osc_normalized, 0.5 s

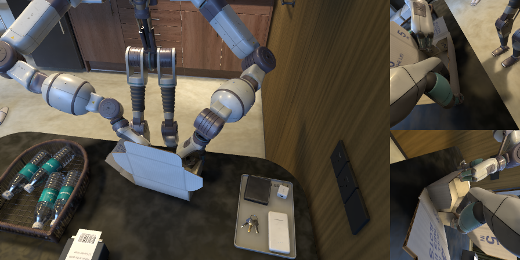R 623 64 60, 64 -7 -76, 11 99 0, 0, tips 23 49 153, 25 66 154, 9 56 78. L 569 290 40, -1 28 -96, -6 96 29, 12, tips 29 -34 153, 23 -79 155, 9 -54 88. Base. Camera 1261 336 910, -72 -5 -70, -7 100 0

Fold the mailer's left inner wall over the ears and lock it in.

[0.000, 0.000, 0.000, 0.000, 0.000, 0.000, 1.00, 0.000, 0.000, 0.000, 0.000, 0.000, 0.000, 0.000, 0.000, 0.000, -0.002, -0.007, -0.029, 0.116, 0.001, 0.006, 1.00, -0.001, 0.024, 0.008, -0.005, -0.025, 0.009, 0.000, -0.006, -0.005, 0.000, 0.000, 0.000]
